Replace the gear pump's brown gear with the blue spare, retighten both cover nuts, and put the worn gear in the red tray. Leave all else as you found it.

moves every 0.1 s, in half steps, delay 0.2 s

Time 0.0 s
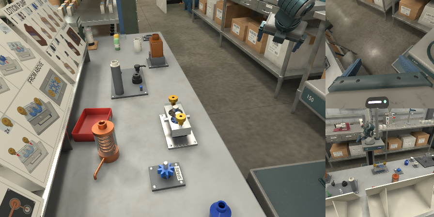C535 R598577454520573565586518453110e653479425

hold
B505500500
B518500500
B534500499
B547500499
B552500499
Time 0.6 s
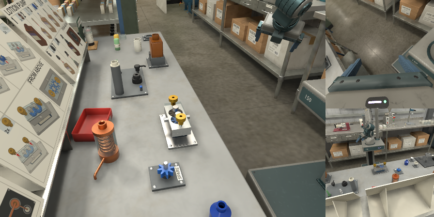C535 R594577453520573565586518453110e650479424

B550500499
B542500499
B528500499
hold
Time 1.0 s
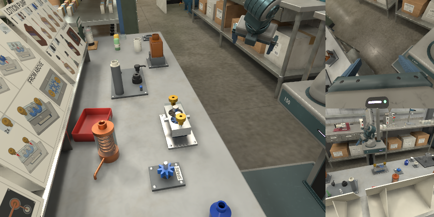C535 R572577450521573565586518452110e630479422

hold
hold
hold
hold
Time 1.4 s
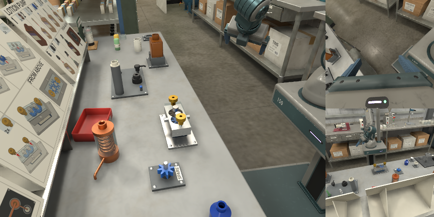C535 R568577450521573565586518452110e623479421

hold
hold
hold
R488504491497520518500
R472508482497540537500
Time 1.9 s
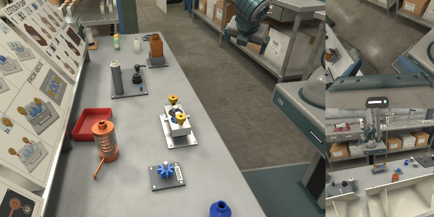C535 R568577450521573565586518452110e623479421

R457512472499562555500
R447514467501578563500
R443514465502588564500
R443516465502592564500
